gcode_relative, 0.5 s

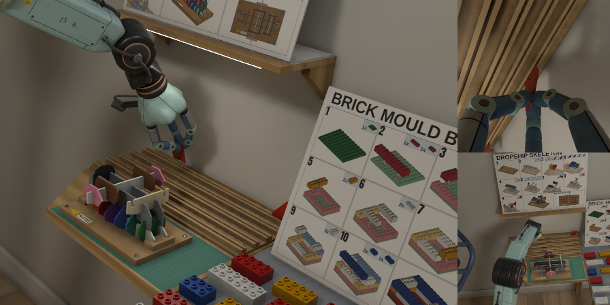R 628 155 851, 47 26 -85, 74 40 53, 0, tips 0 -10 144, 5 2 145, -5 2 145. Base. Camera 338 -958 1322, 31 87 -39, 95 -29 10

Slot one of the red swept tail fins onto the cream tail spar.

G91 G1 X-32.8 Y-105.0 Z45.4 A-5.6 B10.7 C-0.4 S42.1
